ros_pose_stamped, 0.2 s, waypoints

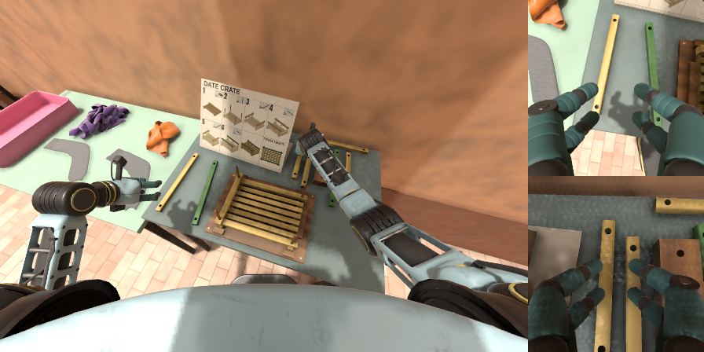R 645 -180 871, 54 -15 -83, -26 -96 0, 27, tips 19 -21 131, 19 21 131, -19 21 131, -19 -21 131. L 401 360 985, 57 -9 -82, -15 -99 0, 37, tips 19 27 131, 19 -27 131, -19 -28 131, -19 27 131. Base. Head 0 57. Camera 123 1 1488, 54 0 -84, 0 -100 0
right_pose: {position: {x: 0.6451, y: -0.1801, z: 0.8714}, orientation: {x: 0.948, y: -0.127, z: 0.288, w: 0.039}}
right_gripper: {position: 0.0267}
right_thumb: {thumb_x: 0.0186, thumb_y: -0.0215, thumb_z: 0.1309}
right_index: {index_x: 0.0186, index_y: 0.0214, index_z: 0.1310}
right_middle: {middle_x: -0.0186, middle_y: 0.0211, middle_z: 0.1309}
right_ring: {ring_x: -0.0186, ring_y: -0.0210, ring_z: 0.1308}
left_pose: {position: {x: 0.4012, y: 0.3597, z: 0.9847}, orientation: {x: 0.951, y: -0.073, z: 0.300, w: 0.023}}
left_gripper: {position: 0.0370}
left_thumb: {thumb_x: 0.0186, thumb_y: 0.0266, thumb_z: 0.1310}
left_index: {index_x: 0.0186, index_y: -0.0266, index_z: 0.1313}
left_middle: {middle_x: -0.0186, middle_y: -0.0276, middle_z: 0.1311}
left_ring: {ring_x: -0.0186, ring_y: 0.0269, ring_z: 0.1311}
base: {forward: 0.0000, left: 0.0000, turn_left: 0.000}
head: {pan: -0.001, tilt: 1.001}

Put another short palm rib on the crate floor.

right_pose: {position: {x: 0.6453, y: -0.1798, z: 0.8713}, orientation: {x: 0.948, y: -0.127, z: 0.289, w: 0.039}}
right_gripper: {position: 0.0284}
right_thumb: {thumb_x: 0.0186, thumb_y: -0.0221, thumb_z: 0.1309}
right_index: {index_x: 0.0186, index_y: 0.0228, index_z: 0.1309}
right_middle: {middle_x: -0.0186, middle_y: 0.0224, middle_z: 0.1308}
right_ring: {ring_x: -0.0186, ring_y: -0.0223, ring_z: 0.1307}
left_pose: {position: {x: 0.4012, y: 0.3595, z: 0.9847}, orientation: {x: 0.951, y: -0.073, z: 0.300, w: 0.023}}
left_gripper: {position: 0.0375}
left_thumb: {thumb_x: 0.0186, thumb_y: 0.0268, thumb_z: 0.1310}
left_index: {index_x: 0.0186, index_y: -0.0269, index_z: 0.1313}
left_middle: {middle_x: -0.0186, middle_y: -0.0274, middle_z: 0.1311}
left_ring: {ring_x: -0.0186, ring_y: 0.0268, ring_z: 0.1311}
